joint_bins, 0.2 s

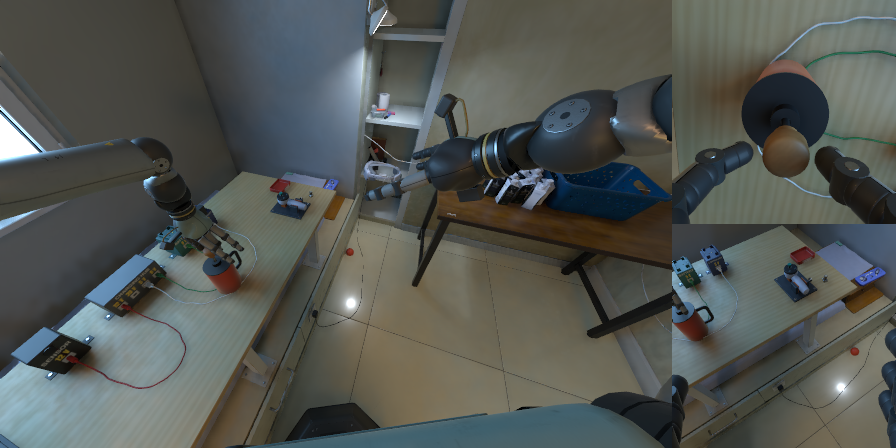R joints 117 72 -76 142 -68 3 -135, 480 -169 498, 64 44 -63, 57 -82 0, 126, tips 0 -75 145, 23 74 147, 0 74 147, -23 74 147. L joints 105 43 -118 82 -74 13 16, 596 332 206, 1 0 -100, 39 92 0, 41, tips 0 30 145, 23 -103 129, 0 -29 147, -23 -103 129. Torso joints 792. Base. Camera 136 -9 741, 70 -7 -71, -10 -99 0

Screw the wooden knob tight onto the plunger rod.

128 128 128 128 128 129 128 255 128 128 128 128 128 128 128 128 128 128 128 128 126 129 133 128 124 125 208 83 128 128 128 128 128 128 128 128 128 128 128 128 127 128 128 128
